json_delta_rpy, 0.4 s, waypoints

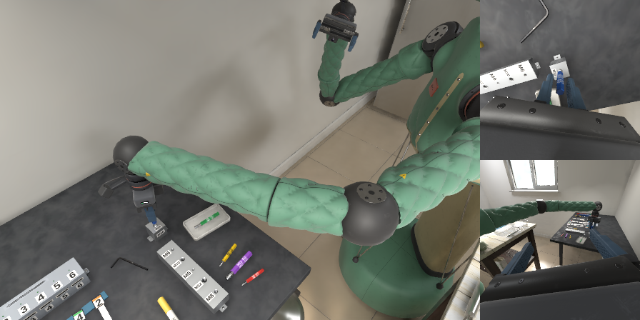R 513 -55 365, 23 97 -7, 95 -21 22, 110. L 978 496 98, 0 0 -100, 41 -91 0, 26. Camera 661 1010 798, 11 -73 -68, -99 -14 -1

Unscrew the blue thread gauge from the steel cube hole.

{"right": {"position": {"x": 0.3, "y": -0.3, "z": -0.1}, "rotation": {"roll": 0.1, "pitch": 0.0, "yaw": 0.0}}, "left": {"position": {"x": 0.5, "y": -0.3, "z": -6.2}}}
